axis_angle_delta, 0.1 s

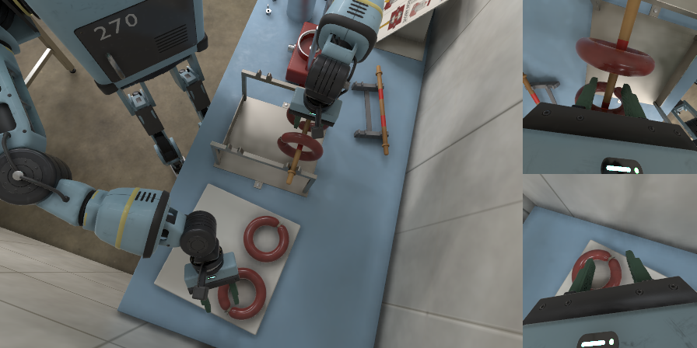R 697 -169 98, 67 -21 -71, -31 -95 -1, 56. L 448 243 161, -1 0 -100, -78 -63 1, 44. Base. Camera 675 -81 851, -25 21 -95, 54 84 4

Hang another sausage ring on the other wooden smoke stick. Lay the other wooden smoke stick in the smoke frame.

right position: 0.0 0.0 0.0
left position: 0.0 0.3 2.4
base: 0.0 0.0 0.0
